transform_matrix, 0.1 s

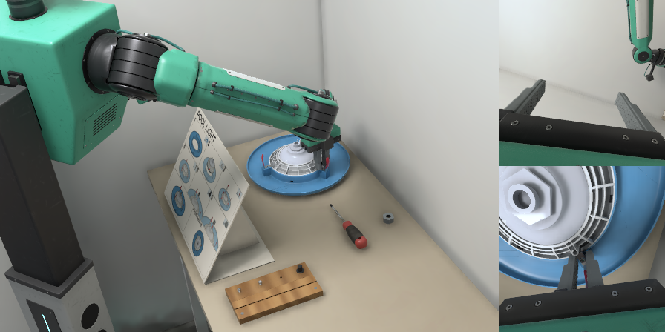R 597 -406 47, -1 0 -100, 83 -55 0, 13. L 412 -59 407, 57 -78 27, 14 -23 -96, 110. Base. Camera -864 -1083 1202, 69 44 -58, 47 -88 -10
right matrix: 0.551 0.835 -0.006 0.597 0.835 -0.551 -0.001 -0.406 -0.004 -0.004 -1.000 0.047; gripper: 0.013
left matrix: -0.809 0.141 0.571 0.412 -0.588 -0.226 -0.777 -0.059 0.020 -0.964 0.265 0.407; gripper: 0.110
base: 0.000 0.000 0.000

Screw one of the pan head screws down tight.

right matrix: 0.113 0.994 -0.006 0.596 0.994 -0.113 -0.002 -0.406 -0.003 -0.006 -1.000 0.048
left matrix: -0.809 0.140 0.571 0.412 -0.588 -0.225 -0.777 -0.059 0.020 -0.964 0.265 0.407
